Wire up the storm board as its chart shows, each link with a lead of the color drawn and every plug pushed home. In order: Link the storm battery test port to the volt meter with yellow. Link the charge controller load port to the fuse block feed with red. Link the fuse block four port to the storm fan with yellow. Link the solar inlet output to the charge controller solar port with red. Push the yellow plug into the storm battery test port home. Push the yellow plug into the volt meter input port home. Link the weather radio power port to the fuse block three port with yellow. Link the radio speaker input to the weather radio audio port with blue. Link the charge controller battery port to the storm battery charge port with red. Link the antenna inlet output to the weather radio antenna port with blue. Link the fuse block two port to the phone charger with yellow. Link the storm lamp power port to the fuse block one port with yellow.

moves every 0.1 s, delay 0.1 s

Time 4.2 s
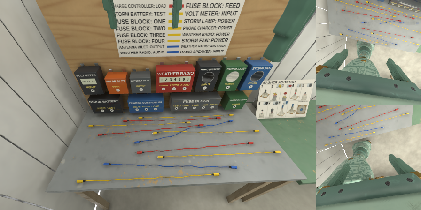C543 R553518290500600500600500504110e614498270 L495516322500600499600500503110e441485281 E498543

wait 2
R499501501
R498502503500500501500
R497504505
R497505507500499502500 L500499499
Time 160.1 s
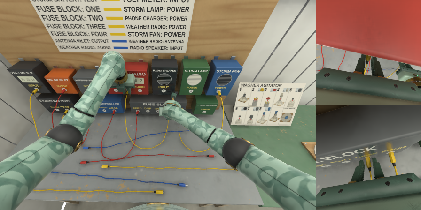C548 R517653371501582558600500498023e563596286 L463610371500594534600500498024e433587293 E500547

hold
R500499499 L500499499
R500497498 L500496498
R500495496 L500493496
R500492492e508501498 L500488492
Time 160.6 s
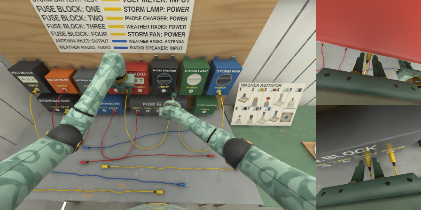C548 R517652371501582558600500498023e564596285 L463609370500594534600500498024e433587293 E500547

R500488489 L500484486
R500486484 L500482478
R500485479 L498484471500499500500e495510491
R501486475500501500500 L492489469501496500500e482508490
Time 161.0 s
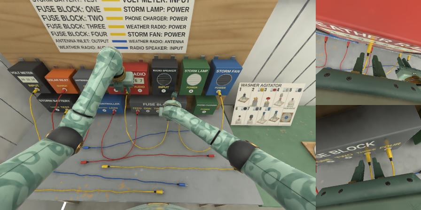C548 R517647365501582558600500498023e569598282 L463603363501594534600500498024e432590290 E500547

R501488474500502500500 L486497471501493500500e467503490
R505492478500505499500 L478506477501488500500e459498489
R509496483500507499500 L471512483501485500500e457495488
R513500489500510500500 L466515487502483501500e461497485
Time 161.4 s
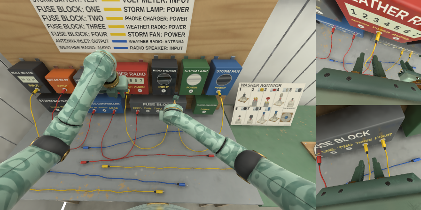C548 R518643356504581558600500494023e572603277 L456603353496593537599500512024e416590285 E500547

R517503494500513500500 L464517489502482501500
R519504497500514500500 L464518491503481501500
R519504498500515500500 L463517491503481501500
R519505498500515500500 L463517491503481501500
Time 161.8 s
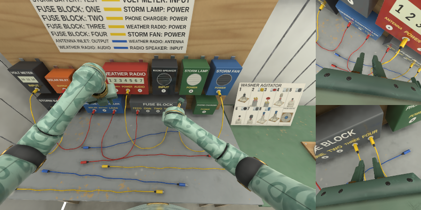C548 R525644353514582556597500475023e571605273 L440610348484591538593500538024e406592277 E500547

R519504498500515500500 L464517491503481502500
R519504498500514499500e497502498 L464517491503481502500
R519504499500514499500e497501499 L464517491503481502500
R519504499500515500500e495501498 L464517491502481502500
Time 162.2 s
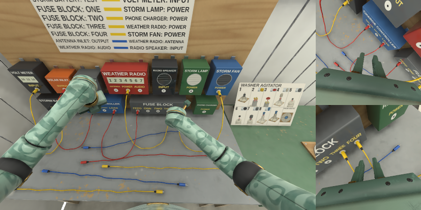C548 R534646352526582552589500455023e570606272 L424617345472589536578500562024e400594269 E500547

R519505498500515500503 L464517491502481503500
R519504498500514500500 L464517491502481503500
R519504498500514500500 L464517491502482503500
R519504498500514500500 L464516491502482503500
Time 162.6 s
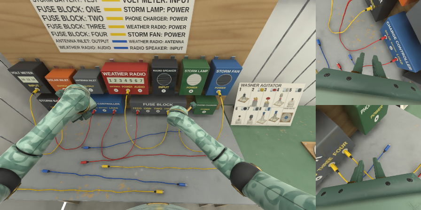C548 R542648352536582544577500437026e567607271 L409625341460587528557500582024e396595264 E500547

R519505498500515500500 L464516490502481503500
R519504498501515500500 L466517490502481503500
R519504498501514500500 L469518490501481504500
R519504498500514499500 L479520488501481504500
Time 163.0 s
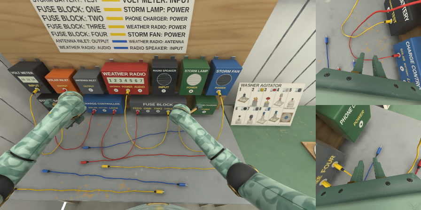C548 R550650351545582536562501421026e565607271 L394633337449584518532500595024e395596261 E500547

R519504498500515500500e497497505 L492523485501482503500
R519504498500515500500 L507526481500482502500
R520504498500514500500 L520528479500481501500
R517504498500512500500 L526527479500483501500e539525495
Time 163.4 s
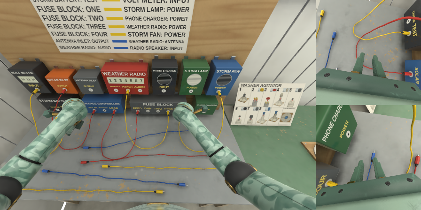C548 R558653350552582525543500410026e563606273 L392644330444583503505500600024e404603260 E500547

R514503498500511500500 L525523482500486501500e543524493
R510502499500508500500 L519517486500490501500e534517494
R506501500500505500500 L513511490500493500500e521510496
R503500499 L506505495e510505499
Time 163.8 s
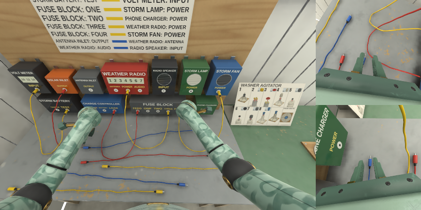C548 R563654350554582518531500405026e562605274 L401652324443582493487500599024e416609257 E500547

L502502498
hold
hold
R500505500500502500500 L501504500500502500500
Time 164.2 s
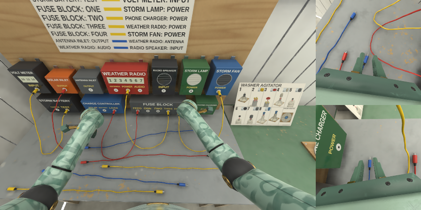C548 R564654350555582516529500404026e563605274 L402653323444582491484500599024e418610257 E500547

R500511500500503500497 L501511500500505501500e497500497
R500518501500505500500 L501520500500509501500e497501493
R500524501501506500500 L502525500500511500500e494500492
R500523500501505500500 L501523500500509500500
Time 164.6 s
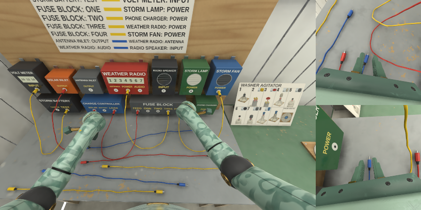C548 R564660350556582513523500403023e560603277 L403660323442582496493500600024e417611255 E500547

R499519499500503500500 L501520499500505500500
R500514500 L500515500
R500510500 L500510500
R500506500 L500505500
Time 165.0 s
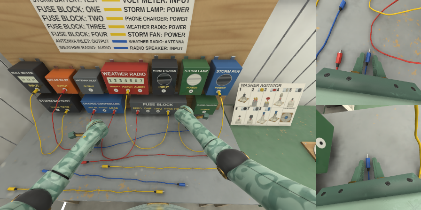C548 R564668350557581511519500402023e558601280 L403668323442581499499500600024e416610255 E500547

R499504499 L501503499
hold
L500500500500501500500
L500500500
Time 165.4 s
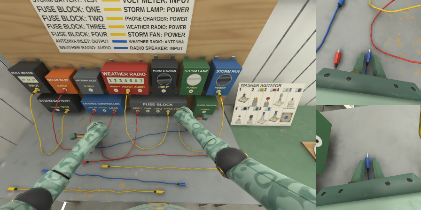C548 R564669350557581511519500402023e558600280 L403669323442582500500500600024e415610255 E500547

hold
R500501500500500501477 L500500500500500500477
hold
hold
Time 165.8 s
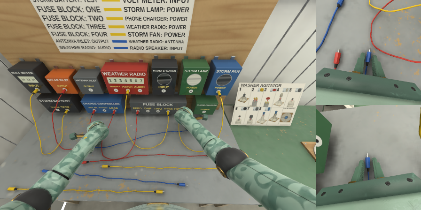C548 R564669350556582511519500402011e558600281 L403669323442581500500500600012e415610255 E500547

hold
R500500500
R500498499 L501496499
R499494497 L502492499
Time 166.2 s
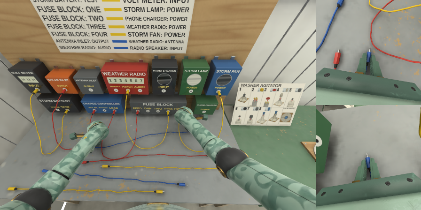C548 R564669350556582511519500402011e558601280 L403669323442581500500500600012e415610254 E500547

R498487495 L503485496
R497482492 L503480492500502500500
R498477487 L503475486500504500500e495504482
R499474482500499499500 L503473479500506500500e493504475
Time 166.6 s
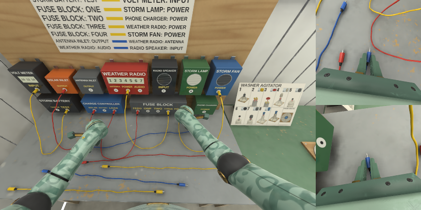C548 R563663348556582511519500402011e560605274 L404662320443582502503500600012e415612249 E500547

R500474477500498499500 L502474471500508500500e491503467
R501477472500497499500e505516471 L502477465499509500500e488501462
R502481467500497499500e505516468 L502480462499511500500
R502485465499497500500 L503483464499512501500
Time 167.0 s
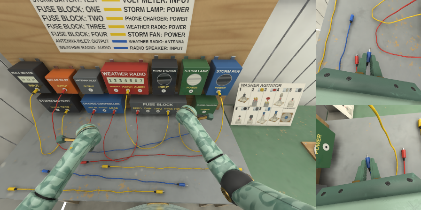C548 R563653337555582514523501403011e562612261 L406652308444582509516499599012e409612233 E500547

R500487467499496500500 L507483474499513501500
R498489471499494499500 L513481487499515501500
R494489481499491499500 L521478504500516500500
R489488490500489499500 L528476518500517500500e504503515
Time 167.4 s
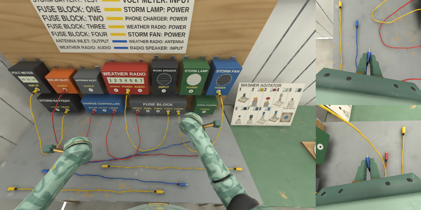C548 R562648324554582518531501405011e562617249 L410644299447582521536500593012e405610226 E500547

R484487500500487499500 L532474527500518500500e510506526
R482486507499485500500e505499505 L533472530500518500500e515506530
R480485510499484500500e506497509 L534472531500518500500e517505532
R480484510500484500500 L534472531500518500500e517503534
